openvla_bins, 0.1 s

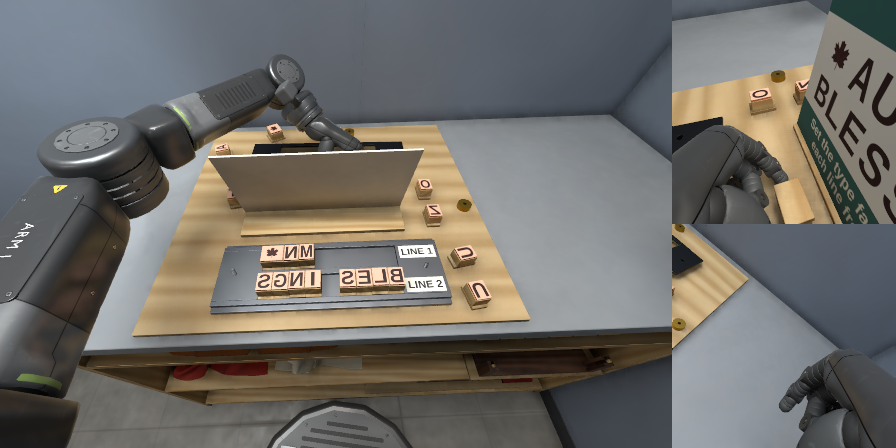R 439 -48 239, 2 63 78, -5 -78 63, 25, tips 15 19 124, 15 75 125, 7 43 74, -10 40 66, -22 39 59. L 15 -74 549, 6 94 34, -100 7 -3, 28, tips 15 -17 124, 15 -77 125, 6 -43 74, -10 -40 66, -21 -39 59. Base. Head 7 42. Camera 1270, -2 -63 -78

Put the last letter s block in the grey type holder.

128 128 128 128 128 128 67 128 128 128 128 128 128 128 128 128 128 128 128 128 128 128 128 129 129 128 128 128 64 128 128 128 128 127 128 128 128 128 128 128 128 128 128 128 128 128 128 128 128
